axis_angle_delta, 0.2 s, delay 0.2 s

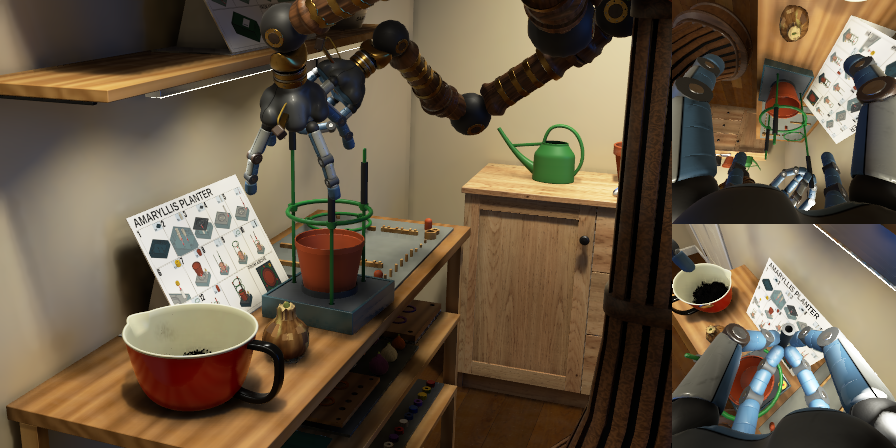R 634 311 419, 48 61 -62, 42 -79 -45, 12, tips 0 -20 177, 19 4 178, 1 12 174, -12 -1 175. L 471 556 397, 13 -37 -92, 46 85 -28, 195, tips 0 110 179, 110 0 179, 0 -110 179, -110 0 179. Base. Camera -415 1949 775, 48 -83 -29, -86 -50 0

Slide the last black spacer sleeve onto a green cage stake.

right position: 0.0 0.0 -0.9; rotation: -0.71 -0.70 0.04 0.4; gripper: 0.0; thumb: 0.0 0.3 -0.2; index: -0.7 -0.4 -0.3; middle: -0.1 -0.1 0.0; ring: 0.1 0.1 -0.1
left position: 0.0 0.0 0.0; rotation: -0.51 0.86 0.03 0.1; thumb: 0.0 -0.1 0.1; index: 0.0 0.0 0.0; middle: 0.0 0.0 0.0; ring: 0.0 0.0 0.0
base: 0.0 0.0 0.0
